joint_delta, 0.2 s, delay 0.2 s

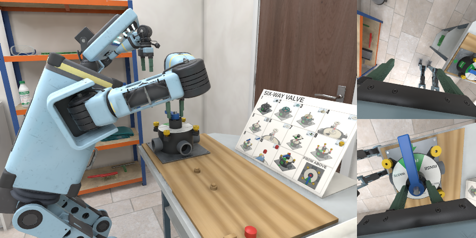R joints 138 35 -93 113 108 -91 -7, 435 -124 173, 0 1 -100, 100 -10 0, 48. L joints 154 48 -93 85 -67 115 -138, 489 317 345, 0 0 -100, 0 -100 0, 110. Torso joints 389. Base. Camera -23 -1013 442, 45 85 -28, 88 -48 -3

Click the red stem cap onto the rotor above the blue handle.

R539551517504540460464500 L500498500500500500502500 B500500500
